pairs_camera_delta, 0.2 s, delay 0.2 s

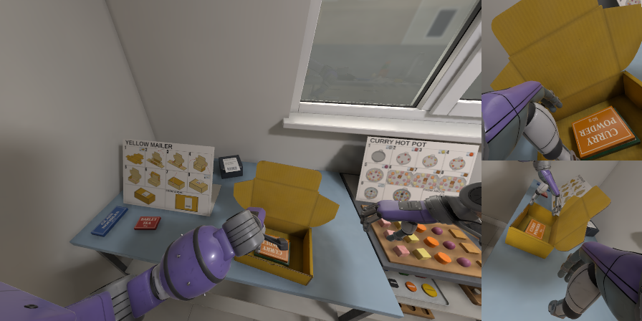R 408 212 475, 0 80 61, -84 -33 44, 42, tips 15 18 124, 21 75 125, 4 75 126, -13 76 122. L 61 237 526, 12 79 61, -18 62 -77, 88, tips 15 5 124, 21 -98 125, 4 -98 125, -13 -99 122. Base. Camera 1395, 0 -80 -60

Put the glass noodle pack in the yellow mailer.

R: position x=+0 y=+0 z=+0 grip=+1 thumb thumb_x=+0 thumb_y=+0 thumb_z=+0 index index_x=+0 index_y=+0 index_z=+0 middle middle_x=+0 middle_y=+0 middle_z=+0 ring ring_x=+0 ring_y=-1 ring_z=+0 | L: position x=-99 y=-10 z=+17 rotation rx=-0.5 ry=-12.3 rz=-7.2 grip=-1 thumb thumb_x=+0 thumb_y=+0 thumb_z=+0 middle middle_x=+0 middle_y=+0 middle_z=+0 ring ring_x=+0 ring_y=+0 ring_z=+0 | base forward=+0 left=+0 turn_left=+0.0
